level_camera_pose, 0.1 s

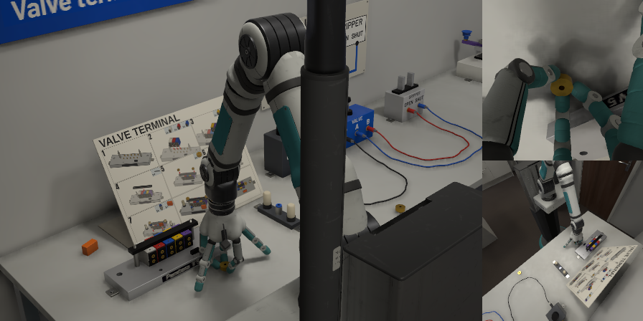R -69 919 1291, 0 100 0, -66 0 75, 20, tips 0 -18 147, 102 -33 138, 10 14 147, -11 15 146, -103 -33 138. Base. Camera 935, -2 45 89, 100 3 0
R483730573500600500434500575020t500500500i500500500m500500500r500500500l500500500 B500500500

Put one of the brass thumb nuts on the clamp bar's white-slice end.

R483729573500600500434500575005t500507497i493502504m496494496r504495497l503501502
